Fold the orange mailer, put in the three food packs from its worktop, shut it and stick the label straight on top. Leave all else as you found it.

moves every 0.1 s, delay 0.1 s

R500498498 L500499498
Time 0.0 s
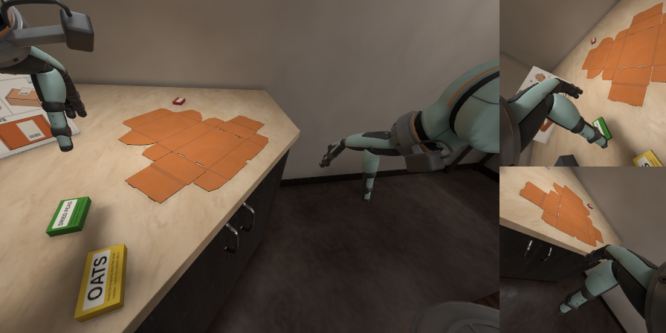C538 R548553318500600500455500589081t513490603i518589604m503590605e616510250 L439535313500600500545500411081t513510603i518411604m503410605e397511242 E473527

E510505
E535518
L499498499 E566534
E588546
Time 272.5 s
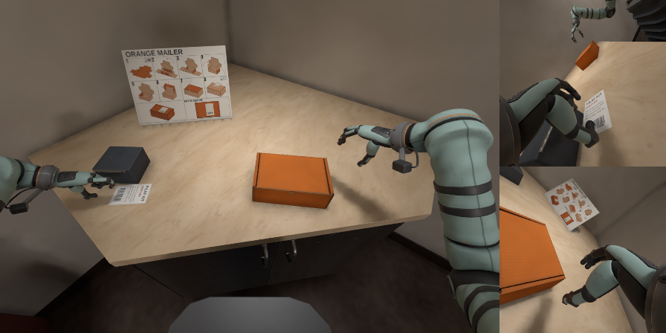C548 R566587346487597522452475584063t512501605i517577605m503577605e605600268 L390618333535593512412537471030t513490591i513432591m505463563e374582255 E500545

hold
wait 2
L500499498
hold
hold
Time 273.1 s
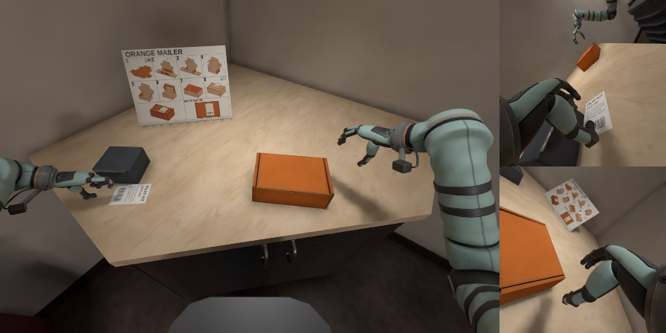C548 R566587346487597522452475584063t512501605i517577605m503577605e605600267 L390618333536593511412537471030t513490591i513432591m505463563e373582255 E500545

hold
Li500499502
Lt501503506i500494508m500500509
Lt502510511i502487512m499488529
Lt500516512i503484510m498469539
Lt499515507i504489505m499452531
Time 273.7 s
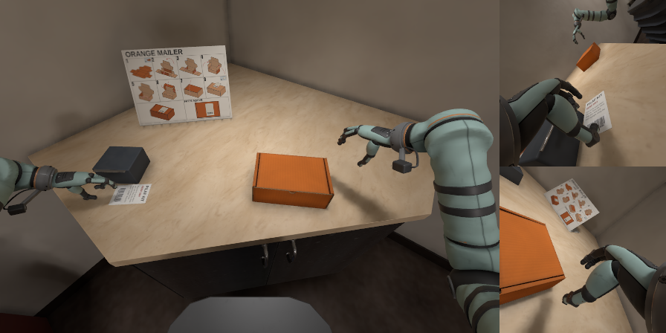C548 R566587346487597522452475584063t512501605i517577605m503577605e605600268 L390618333536593511412537471044t514497600i514420602m504459584e373582255 E500545

Lt500510501i503496501m500463513
Lt500505499i502498500m500477501
Lm500489499
hold
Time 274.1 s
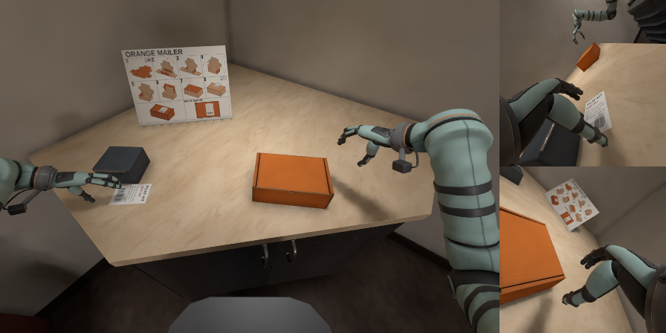C548 R566587346487597522452475584063t512501605i517577605m503577605e605600268 L390618333536593511412537471081t513510603i517412605m504415605e373582255 E500545

Lt500499500i500503501m500502500
L501499499501500499500t500494501i500509501m500509500
L500501498501500498500t499488501i500514501m500512500
L500501498501500498500t499485501i500512500m500512500
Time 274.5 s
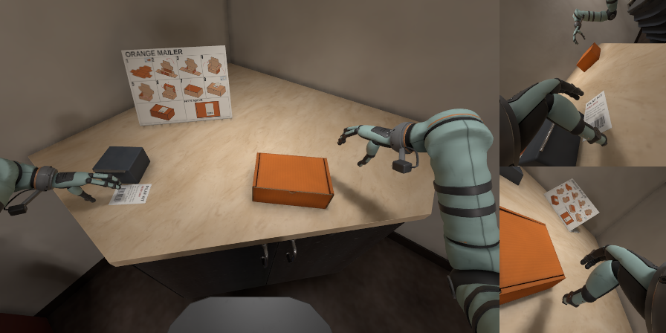C548 R566587346487597522452475584063t512501605i517577605m503577605e605600268 L390618333537592512412539471076t513507604i517418606m504417605e374582255 E500545

L500501498501500498500t500487500i500510499m500512500
L500501498501500497500t500489500i500505500m500510500e504507503
L500501498501500497500t500492500i500505500m500503500e506509503
L500501498501500498500t500499500i500501500m500501500e505508503
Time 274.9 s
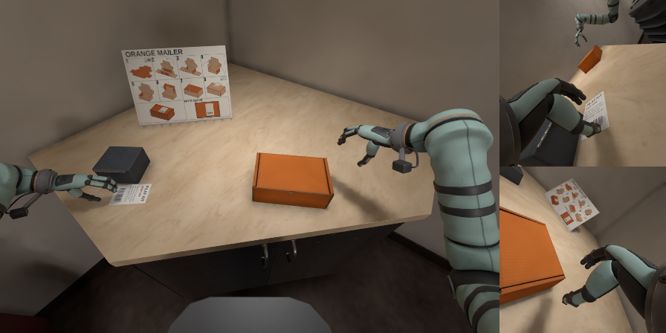C548 R566587346487597522452475584063t512501605i517577605m503577605e605600268 L389619332541590514414543472046t513490605i517430605m504431605e375585255 E500545

L501501498500500498500t500498500i500502500m500501500e505507503
L500501498500500498500t501484498i500511499m500507499e505507503
L500501498501500497500t500498500i500502500m500502500e504506502
Le503504502
